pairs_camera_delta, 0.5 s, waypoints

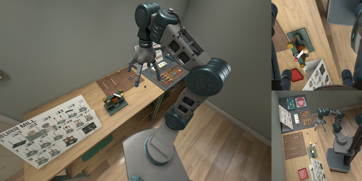R 44 -97 521, 0 64 77, -42 70 -58, 160, tips 0 -93 158, 93 0 158, 0 93 158, -93 0 158. Base. Head -15 50. Camera 1562, 0 -64 -76

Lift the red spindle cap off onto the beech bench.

position x=-1 y=+0 z=+0 | base forward=+27 left=+2 turn_left=+10.2
